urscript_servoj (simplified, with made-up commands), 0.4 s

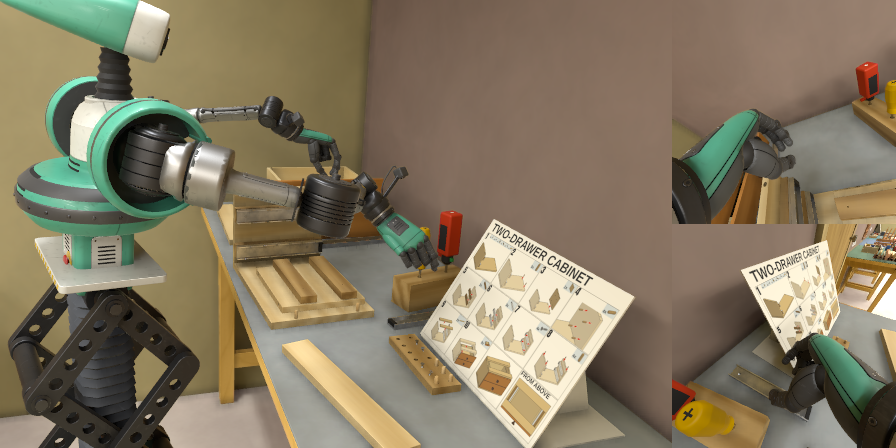R joints 78 32 -88 82 32 -94 153, 631 -217 150, 55 3 -83, 2 -100 -2, 28, tips 15 17 125, 15 77 125, 6 44 74, -9 41 66, -21 39 59. L joints 82 53 -75 106 48 -59 62, 598 152 278, 25 -17 -95, -97 0 -26, 12, tips 16 -33 125, 24 -61 125, 7 -60 125, -10 -40 66, -21 -39 60. Torso joints 320. Base. Camera -279 -1230 646, 52 80 -30, 84 -54 5
right: servoj([1.3636, 0.5599, -1.5333, 1.4341, 0.5614, -1.6396, 2.6705])
right: rq_move(179)
right: set_thumb([0.015, 0.017, 0.125])
right: set_index([0.015, 0.077, 0.125])
right: set_middle([0.006, 0.044, 0.074])
right: set_ring([-0.009, 0.041, 0.066])
right: set_little([-0.021, 0.039, 0.059])
left: servoj([1.4384, 0.9240, -1.3121, 1.8423, 0.8322, -1.0343, 1.0748])
left: rq_move(223)
left: set_thumb([0.016, -0.033, 0.125])
left: set_index([0.024, -0.061, 0.125])
left: set_middle([0.007, -0.060, 0.125])
left: set_ring([-0.010, -0.040, 0.066])
left: set_little([-0.021, -0.039, 0.060])
set_torso([0.320])
set_base([0.000, 0.000, 0.0000])

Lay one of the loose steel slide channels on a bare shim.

right: servoj([1.2334, 0.3688, -1.5678, 1.0745, 0.4949, -1.5060, 2.8307])
right: set_thumb([0.015, 0.016, 0.125])
left: servoj([1.4385, 0.9239, -1.3119, 1.8413, 0.8330, -1.0336, 1.0740])
left: rq_move(222)
left: set_thumb([0.015, -0.033, 0.125])
left: set_index([0.024, -0.060, 0.126])
left: set_ring([-0.010, -0.040, 0.065])
set_base([0.000, 0.000, -0.0002])
